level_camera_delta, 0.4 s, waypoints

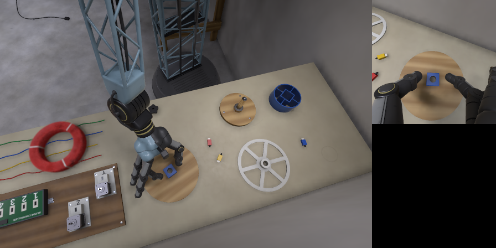R -49 646 77, 33 79 -51, -81 -4 -59, 55, tips 0 -41 176, 30 125 157, 0 38 178, -30 125 157. Base. Camera 726, 2 94 35, 100 -2 0

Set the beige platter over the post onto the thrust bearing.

R498551502500500500499t500501500i500499500m500499500r500500500 B500500500
